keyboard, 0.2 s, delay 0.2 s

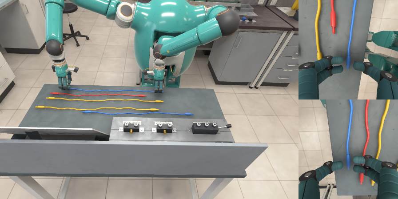R -416 677 751, 0 100 0, 3 0 -100, 20, tips 0 -19 130, 12 18 131, -12 18 131. L 80 675 755, 3 100 1, -1 -1 100, 20, tips 0 19 129, 12 -18 131, -12 -18 131. Base. Camera 704, 3 71 70, 100 -5 0

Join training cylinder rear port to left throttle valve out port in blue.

R> f9 w1 i1 e1 L> f10 w1
